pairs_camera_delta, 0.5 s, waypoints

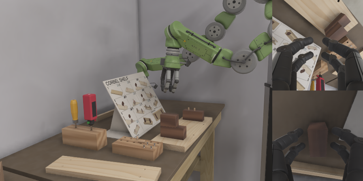R 52 94 1626, 4 98 17, -27 18 -95, 58, tips 18 -37 147, 18 37 147, -18 37 147, -18 -37 146. L 143 -7 1146, -10 98 15, 17 17 -97, 18, tips 19 17 146, 18 -17 147, -18 -17 147, -18 16 147. Base. Camera 420, -4 -98 -17

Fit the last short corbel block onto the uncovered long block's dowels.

R: position x=+0 y=+0 z=+0 rotation rx=+0.1 ry=+0.0 rz=+0.1 grip=-8 thumb thumb_x=+0 thumb_y=+5 thumb_z=+0 index index_x=+0 index_y=-5 index_z=+0 middle middle_x=+0 middle_y=-5 middle_z=+0 ring ring_x=+0 ring_y=+5 ring_z=+0 | L: position x=+0 y=+0 z=+0 grip=+1 thumb thumb_x=+0 thumb_y=-1 thumb_z=+0 index index_x=+0 index_y=+0 index_z=+0 middle middle_x=+0 middle_y=+0 middle_z=+0 ring ring_x=+0 ring_y=+0 ring_z=+0 | base forward=+0 left=+0 turn_left=+0.0
